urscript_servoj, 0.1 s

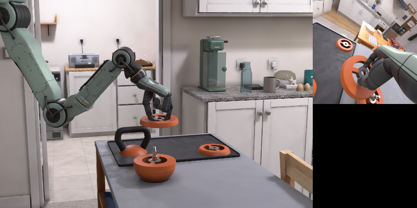R joints 14 21 115 9 -99 -10, 643 -87 186, 2 0 -100, 100 0 2, 21, tips 21 29 149, 22 84 150, 8 54 76, -13 52 68. Torso joints 706. Camera 653 -1639 529, -1 98 -18, 100 1 0
servoj([0.2418, 0.3701, 2.0034, 0.1537, -1.7208, -0.1659])
rq_move(209)
set_thumb([0.021, 0.029, 0.149])
set_index([0.022, 0.084, 0.150])
set_middle([0.008, 0.054, 0.076])
set_ring([-0.013, 0.052, 0.068])
set_torso([0.706])

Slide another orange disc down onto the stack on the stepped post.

servoj([0.3514, 0.3807, 1.9749, 0.2154, -1.7149, -0.2483])
rq_move(243)
set_thumb([0.026, 0.062, 0.138])
set_index([0.026, 0.052, 0.139])
